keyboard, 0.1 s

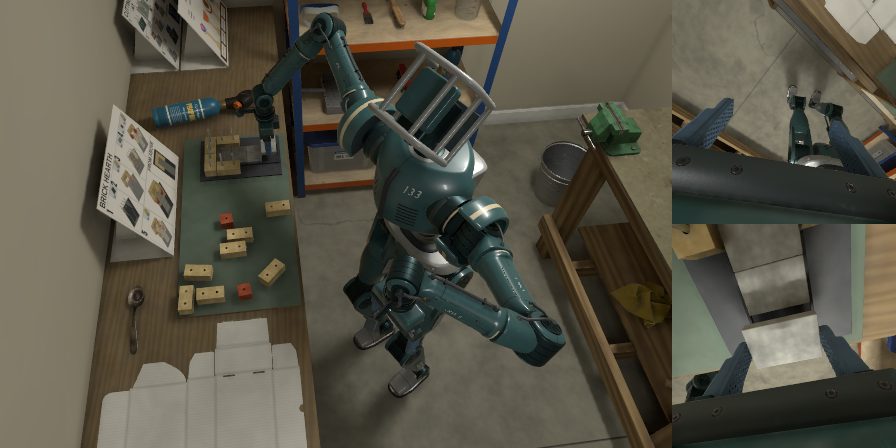R -205 1401 1379, 1 100 1, -12 0 99, 77. L 146 1101 541, 0 100 0, -56 0 83, 110. Base. Camera 1478, 2 80 59, 100 -2 0

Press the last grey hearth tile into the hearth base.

R> f4 k1 x10
